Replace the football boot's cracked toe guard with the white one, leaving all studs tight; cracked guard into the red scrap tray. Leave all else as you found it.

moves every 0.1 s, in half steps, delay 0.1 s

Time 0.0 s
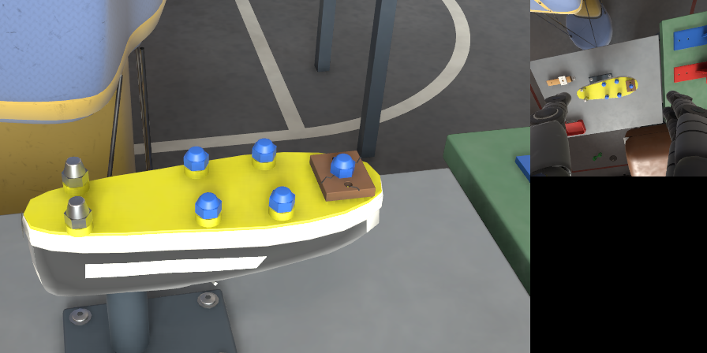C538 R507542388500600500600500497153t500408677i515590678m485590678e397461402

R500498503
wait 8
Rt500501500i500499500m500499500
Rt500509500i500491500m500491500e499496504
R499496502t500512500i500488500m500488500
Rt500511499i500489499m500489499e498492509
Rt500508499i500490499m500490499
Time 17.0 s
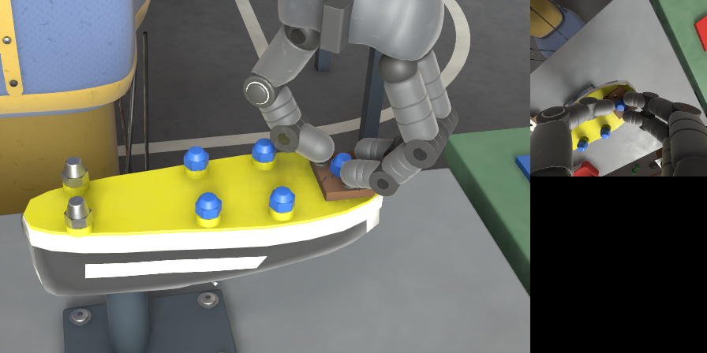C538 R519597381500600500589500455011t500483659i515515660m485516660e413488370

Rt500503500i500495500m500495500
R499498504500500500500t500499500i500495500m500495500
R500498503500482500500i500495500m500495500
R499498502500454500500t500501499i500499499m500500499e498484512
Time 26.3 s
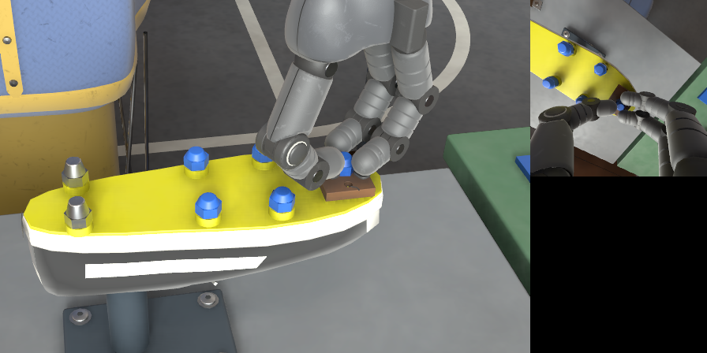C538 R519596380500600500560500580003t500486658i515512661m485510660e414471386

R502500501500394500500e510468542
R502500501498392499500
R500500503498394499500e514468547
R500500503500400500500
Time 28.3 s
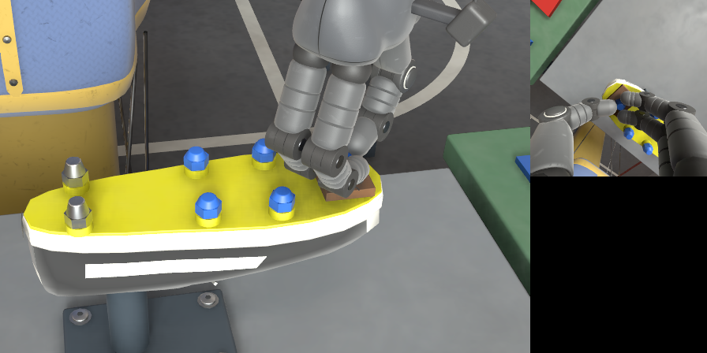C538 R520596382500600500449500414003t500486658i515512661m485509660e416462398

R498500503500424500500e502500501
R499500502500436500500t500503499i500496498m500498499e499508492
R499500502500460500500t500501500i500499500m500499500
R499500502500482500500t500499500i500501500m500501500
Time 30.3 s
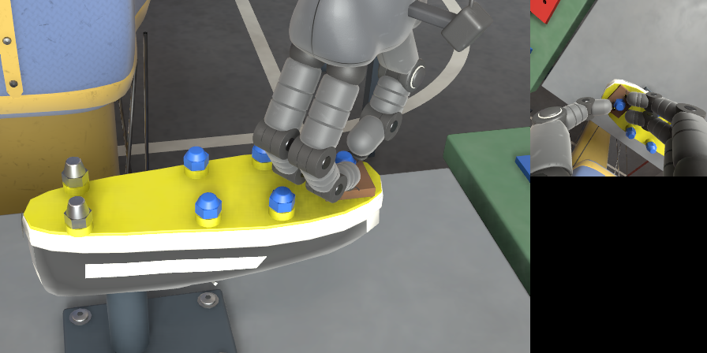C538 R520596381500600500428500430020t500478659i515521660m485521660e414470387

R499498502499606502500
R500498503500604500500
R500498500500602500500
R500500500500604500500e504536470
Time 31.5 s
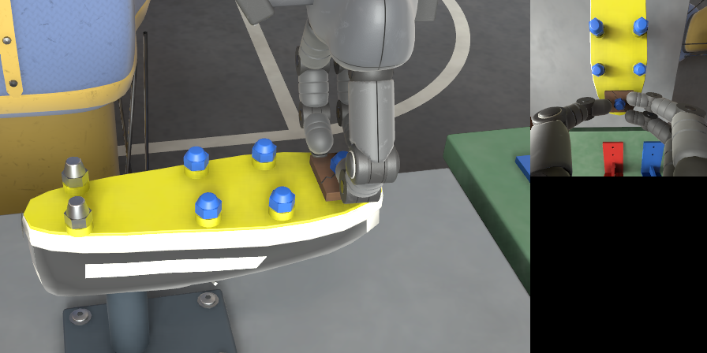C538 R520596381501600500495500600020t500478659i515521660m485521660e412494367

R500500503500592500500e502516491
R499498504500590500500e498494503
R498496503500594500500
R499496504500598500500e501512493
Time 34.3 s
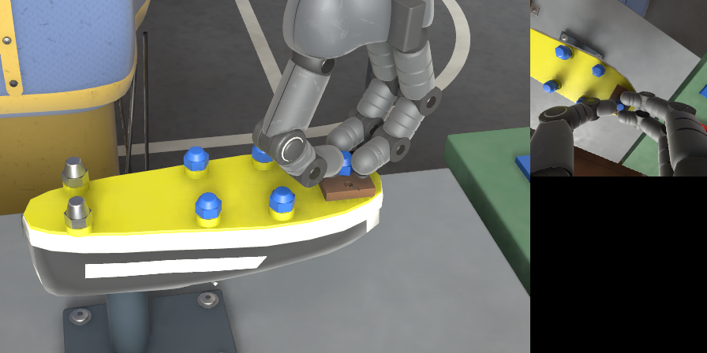C538 R519596380500600500572500569003t500486658i515512661m485509660e413475381

R502500501500392500500
R502500501500392500500e511466544
R502500501500392500500
R500500503500394500500
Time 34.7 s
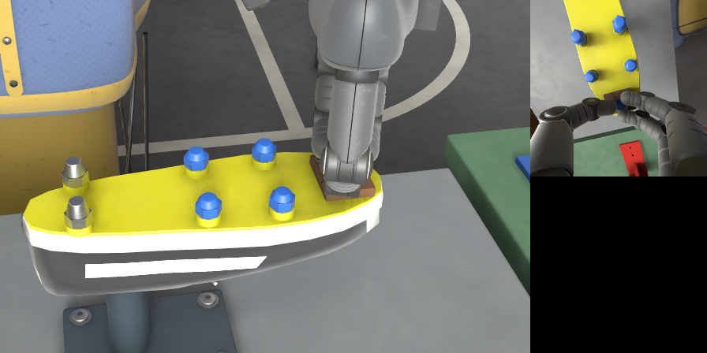C538 R520596380500600500502500600003t500486658i515512661m485509660e414468390

R500500503500404500500
R500500503500412500500e504490514
R500500503498414499500e502496504
R500500503501414498500e500502497
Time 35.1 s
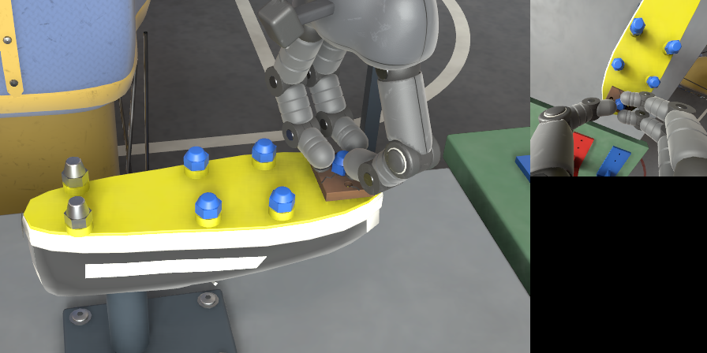C538 R520596381500600500437500577003t500486658i515512661m485509660e417463397

R500500503500416500500e501506493
R500500503500414500500e501504496
R499500504500416500500e501504496
R499500504500416500500e500504497
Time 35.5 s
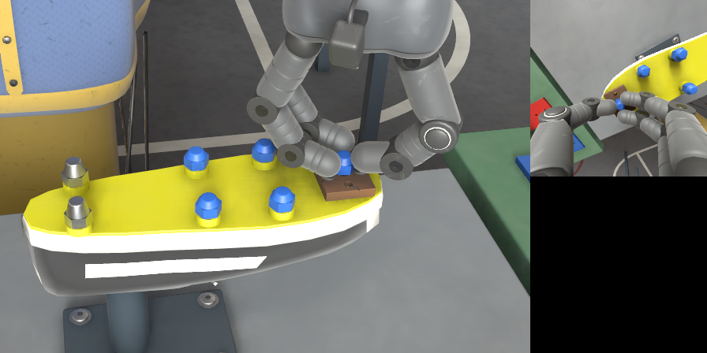C538 R521596381500600500403500525003t500485658i515512661m485509660e417463398

R499500504500416500500e500508490
R499500504500416500500e501502498
R499500504500414500500e499504494
R499500504500414500500
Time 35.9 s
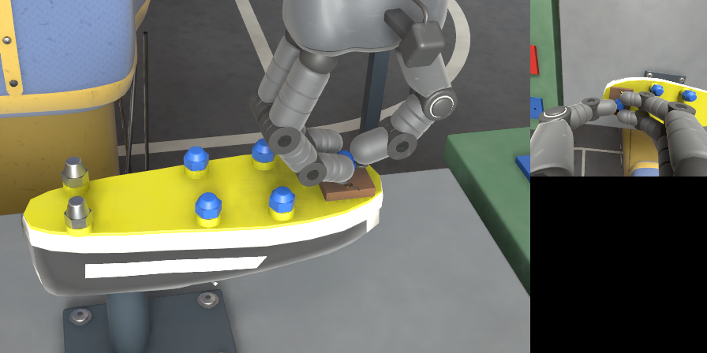C538 R520596381500600500410500457003t500485658i515512661m485509660e416463397

R499500504500414500500e499502494
R499500504500414500500
R498500503501414498500e496504492
R498500503500414500500e498502499
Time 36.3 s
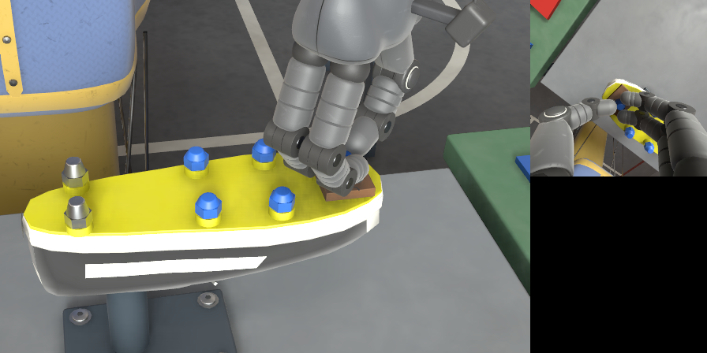C538 R520596382500600500453500412003t500486658i515512661m485509660e416462398

R498500503500418500500e499506492
R498500503500428500500
R498500503500444500500t500503499i500497499m500498500e502500501
R499500504500466500500t500501500i500499500m500499500
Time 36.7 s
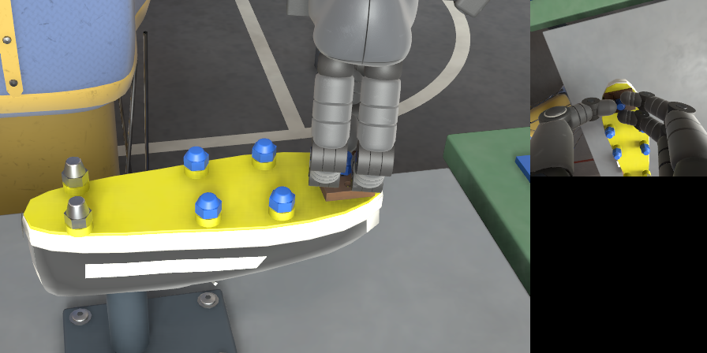C538 R520596382500600500500500400003t500485658i515512661m485509660e416462399

R500500503500486500500t500498500i500501500m500501500e500510487
Rt500497500i500503500m500503500
R500500503500500500500t500495500i500504500m500505500
Rt500493500i500508499m500511500
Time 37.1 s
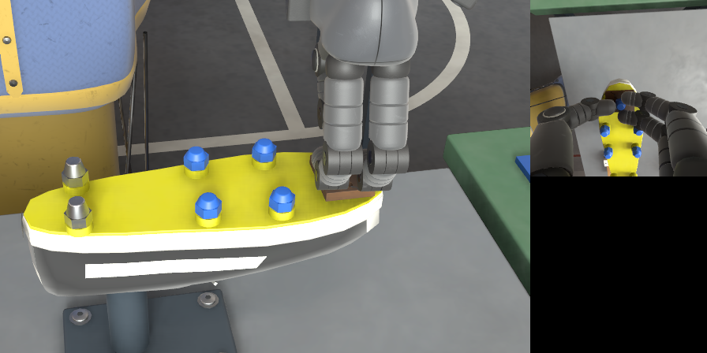C538 R520596382500600500510500401006t500484658i515514661m485510660e416462398

R500498503t500495500m500510500
Rm500506500
hold
hold
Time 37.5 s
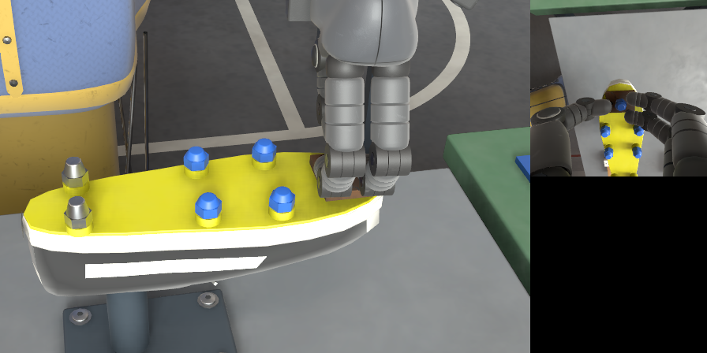C538 R520596382500600500510500401020t500478658i515521660m485520660e416462398

hold
R502498501500530500500
R502498501500562500500
R501498498500586500500
R500498497500600500500
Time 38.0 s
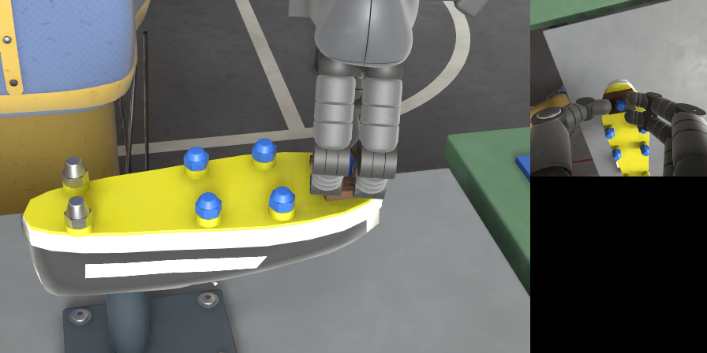C538 R520596382500600500488500401021t500478658i515521660m485520660e415464395

R500498500500608500500
R500500503499608502500
R500500503499608502500
R502500501499606502500
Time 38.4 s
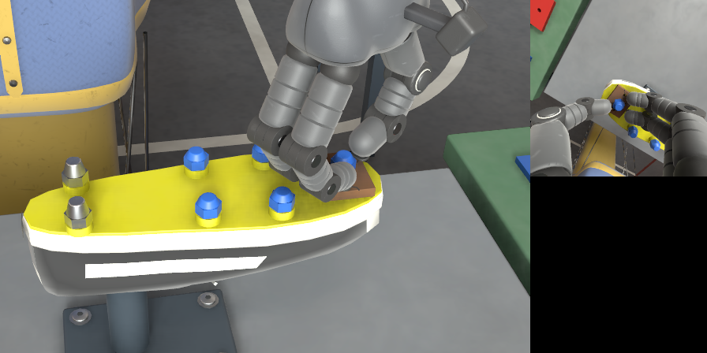C538 R520596381500600500423500436021t500478658i515521660m485520660e414472385

R502498501500606500500e497536465
R500498503500604500500
R499498502499604502500
R499500502499604502500
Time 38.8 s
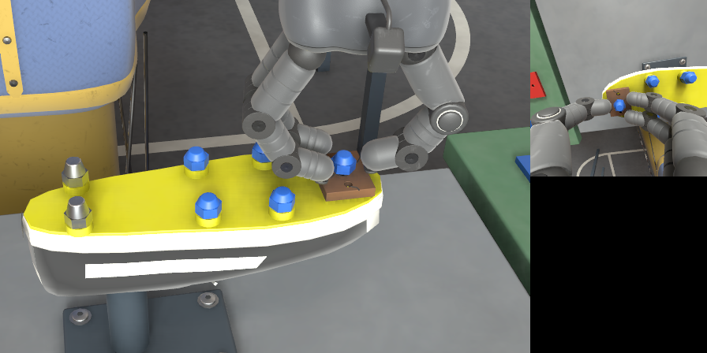C538 R520596381500600500402500519021t500478658i515521660m485520660e413482375

R500500503500604500500
R499500502500602500500
R499498502499600502500e502532478
R499498502499600502500
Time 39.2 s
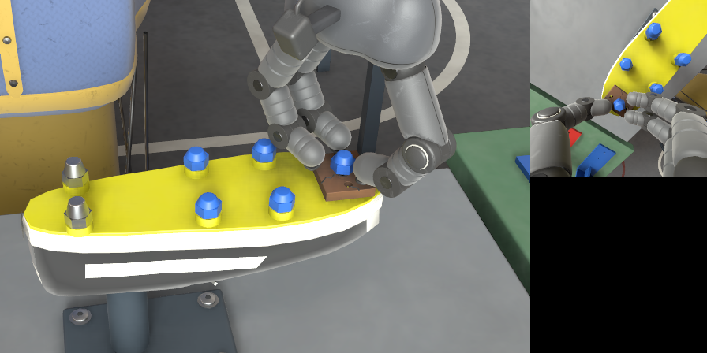C538 R520597381500600500434500575021t500478658i515521660m485520660e412489370

R500498503500600500500
R499498502500600500500e503532480
R499500502500594500500
R500500503500590500500e503520490
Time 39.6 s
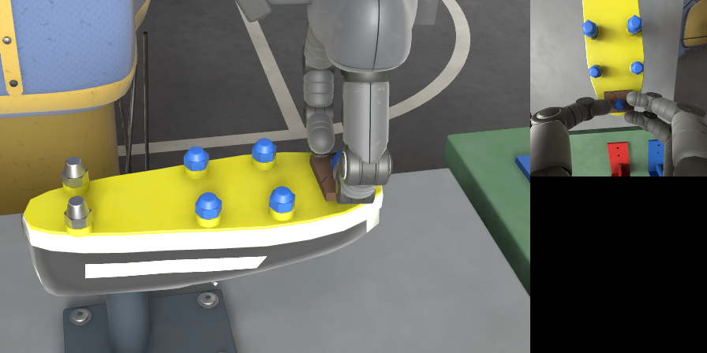C538 R520597381500600500503500600021t500478658i515521660m485520660e413495366

R499500502500590500500e502496504
R499496504500594500500
R499496504500598500500e502514491
R499502502500596500500e502498501
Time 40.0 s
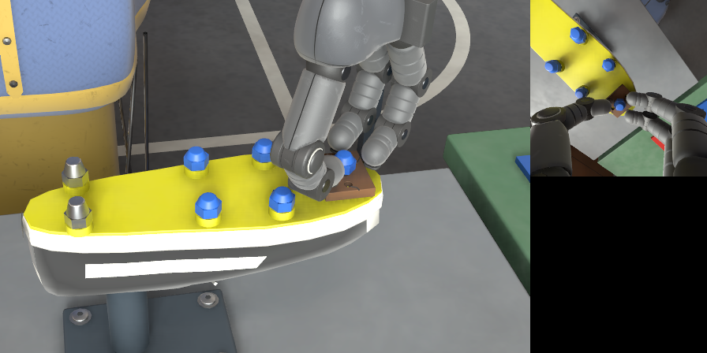C538 R520596381500600500565500576021t500478658i515521660m485520660e413496365

R499500502500590500500e501492506
R499498504500586500500
R498498503500586500500e501514493
R499498502500586500500e499494502
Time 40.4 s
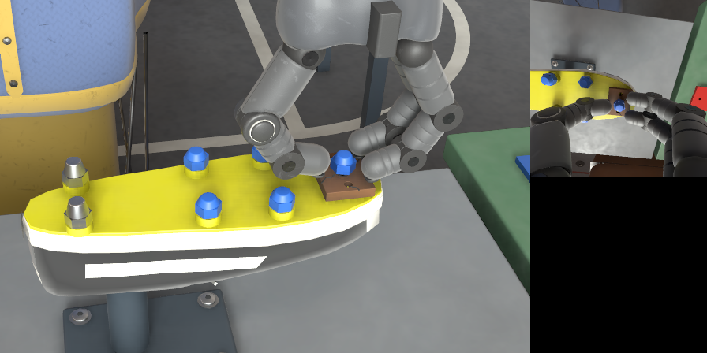C538 R519597381500600500598500518021t500478658i515521660m485520660e413497364

R499498504500582500500e498486506
R501498506500576500500e496470518
R499500504500562500500t500506500i500495500m500495500e496458527
R498498503500538500500e494464523
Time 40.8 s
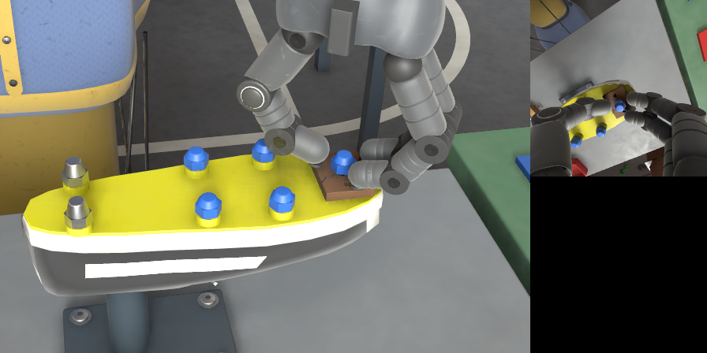C538 R519597381500600500591500459020t500478658i515521660m485520660e413494367

R499498502500516500500i500495500e496480512
Rt500503500i500495500m500495500
Rt500503500i500495500
Rt500498500i500495500m500495500
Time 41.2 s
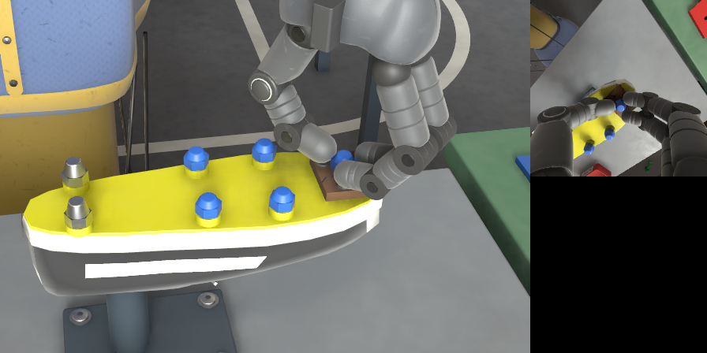C538 R519597381500600500583500444009t500484659i515515660m485515660e413488370

Ri500495500m500495500
R500498503500492500500i500495500m500495500
R499498502500468500500t500501500i500499499m500501500
R499498502500442500500t500503499i500498498m500500499e497480513
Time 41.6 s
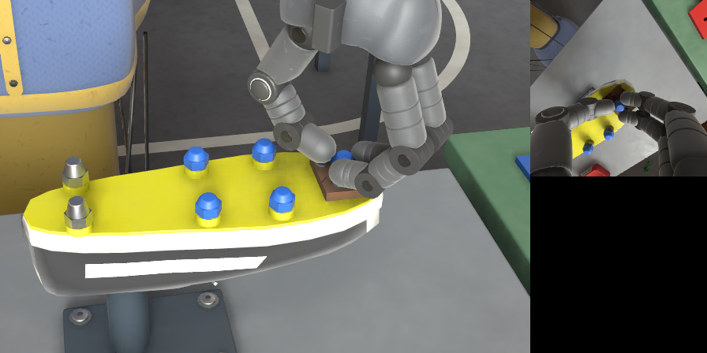C538 R519597381500600500584500446006t500482659i515511661m485510660e412488370

R497498500500418500500t500505498i500497498m500499499
R497498500500402500500t500505497i500496497m500497498e499468524
R500496500500398500500t500504498
R500496500500396500500i500495498m500496499e501464531
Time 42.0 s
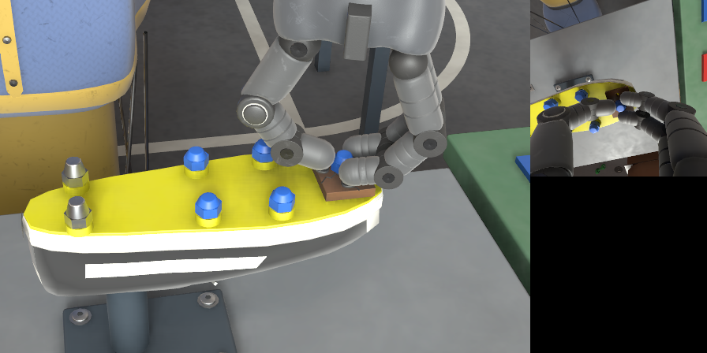C538 R519597381500600500600500498004t500484658i515511660m485510659e412482375

R500496500500396500500t500504499
R500496500500396500500e503466535
R502498501501394498500i500494497m500496498
R502498501501394498500t500504498i500494498e504464539
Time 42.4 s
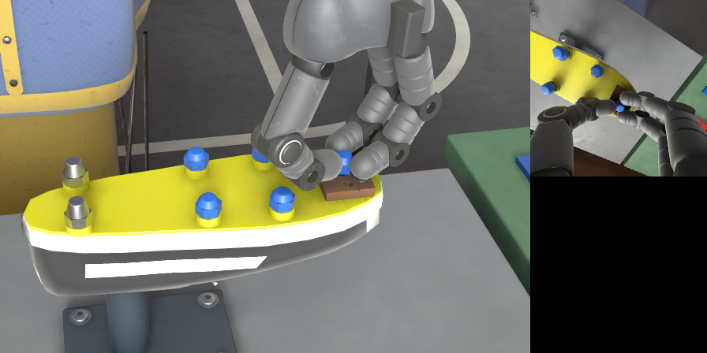C538 R519597380499600500566501575003t500485658i515511660m485509660e413473384

R500498500500392500500i500495498
R502498501500390500500t500505498
R502498501500392500500e510470542
R502498501501394498500
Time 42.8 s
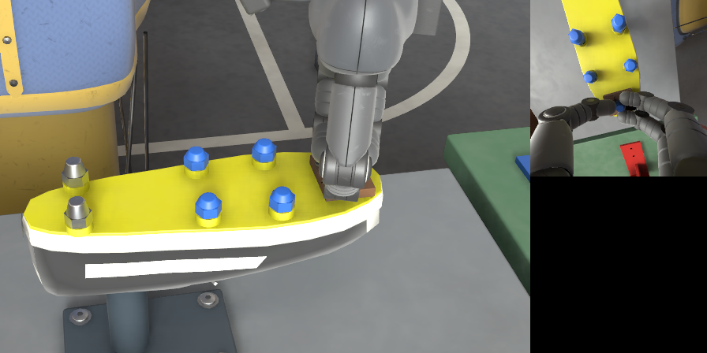C538 R520597380499600500503500600002t500485658i515510660m485509660e415467391

R500498503501400498500e505488519
R500498503500406500500e502498504
R500498503498416499500e500504497
R500498503498430499500
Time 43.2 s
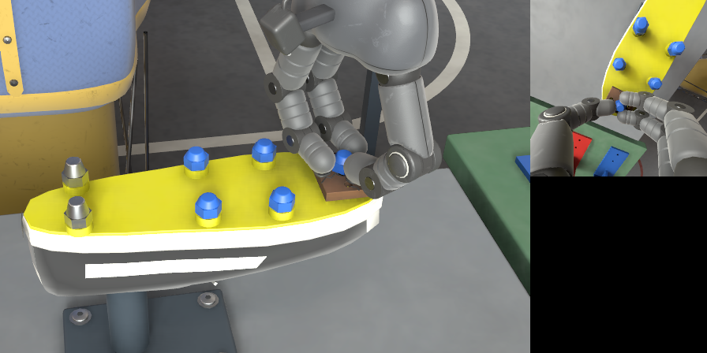C538 R520597381500600500434500575002t500485658i515510661m485509660e417463397

R499498502500446500500t500502499i500497499m500498499e499504494
R500498503500470500500t500501500i500499500m500499500
R500498500500488500500t500499500i500501500m500501500
R499498502t500497500i500503500m500503500
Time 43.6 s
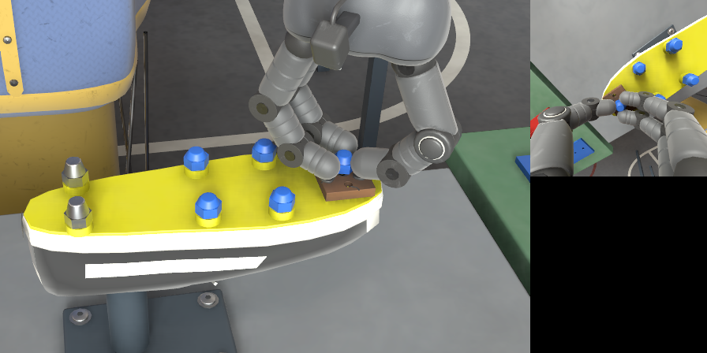C538 R521597381500600500410500544003t500485659i515511661m485509660e417463397

R499500502500500500500t500496500i500504500m500504500
Rt500493500i500509499m500510500
Ri500510499m500512500
Rt500498500i500506499m500511500
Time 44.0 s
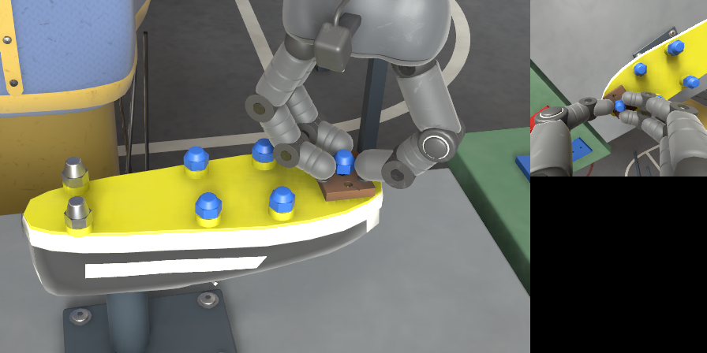C538 R520597381500600500410500543012t500480659i515515661m485514660e417463397

Ri500502500m500504500
Rm500499500
hold
R500498503500506500500
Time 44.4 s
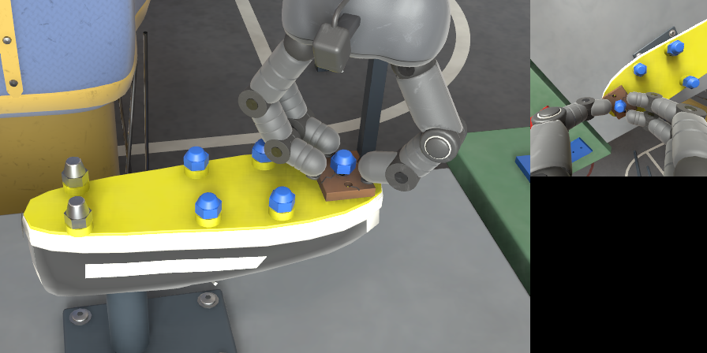C538 R520597381500600500410500543021t500478659i515521660m485522660e417463397

R500498503500516500500
R502498501500520500500t500505500i500495500m500495500
R502498501500514500500
R500498503i500495500
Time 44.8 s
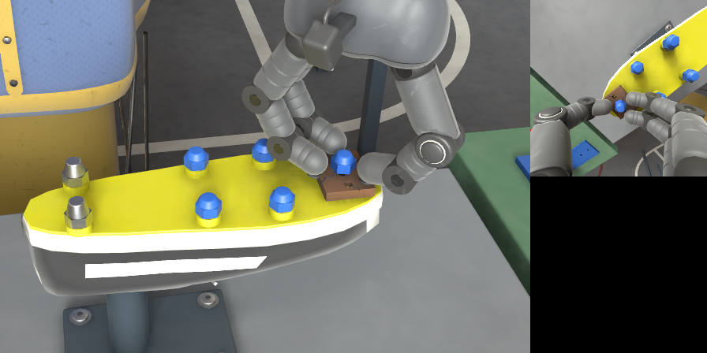C538 R521597380500600500415500552016t500480659i515519660m485518660e417464396

Rt500503500i500495500m500495500
Rt500503500i500495500
Rt500503500i500495500m500495501
Rt500499500i500498500m500495501
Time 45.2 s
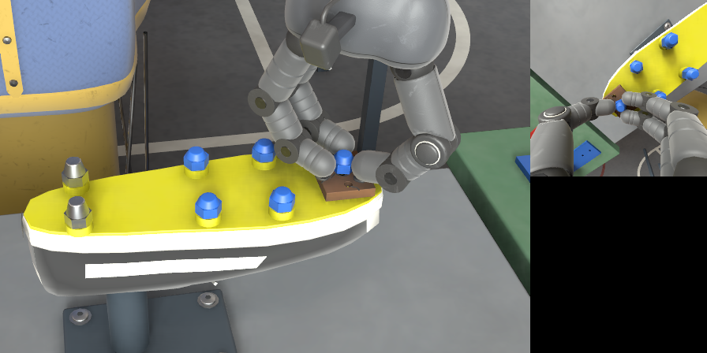C538 R521597381500600500415500553006t500484659i515513660m485513660e417464396

R499498502500498500500i500500499m500495500
R500498503500492500500t500501499i500499499m500499499
R500500503500486500500t500504498i500497499m500499498
R500500503500484500500t500505498i500496499m500498498
R500498503500488500500t500502499i500498499m500499499
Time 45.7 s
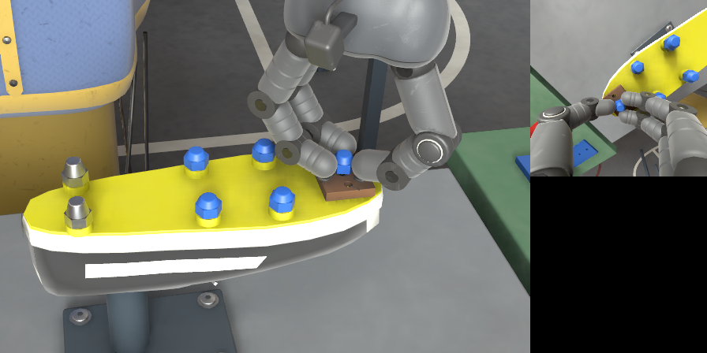C538 R521597381500600500412500548005t500484659i515512660m485511660e417464396

R499498502500494500500t500499501i500501500m500500501
Rt500497501i500502500m500501501
Rt500496500i500504500m500503500
Rt500495500i500505500m500504500
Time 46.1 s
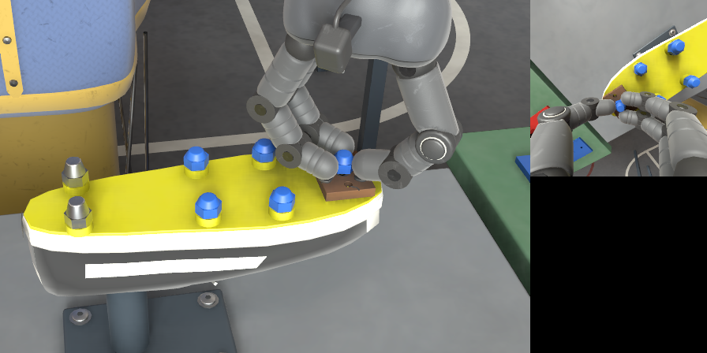C538 R521597381500600500410500543007t500483659i515513660m485511661e417463397

Rt500494500i500507500m500510500
Rt500497500m500509500
Rm500506500
Rm500502500
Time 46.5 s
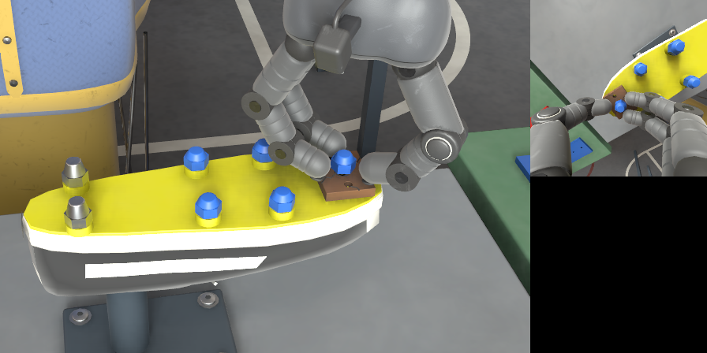C538 R521597381500600500410500543019t500478659i515519660m485519661e417463397

hold
Rm500499500
R500498503500502500500
R500498503500506500500
R502498501500510500500t500505500i500495500m500494500
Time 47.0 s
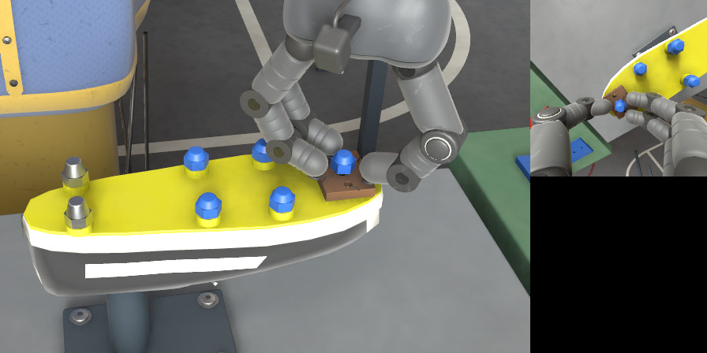C538 R521597381500600500410500544021t500478659i515521660m485521661e417463397

hold
R499498502t500505500i500495500m500494500
Rt500504500i500495500m500494500
Rt500503500i500495500m500494500
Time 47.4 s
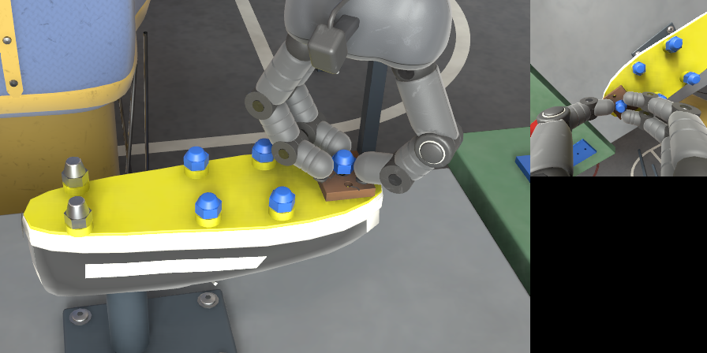C538 R521597381500600500412500548009t500483659i515515660m485514661e417464396

Rt500504500i500495500m500494500
R500498503t500499499i500495500m500494499
Rt500500498i500499499m500498498
R500498503498496499500t500503497i500499498m500497497
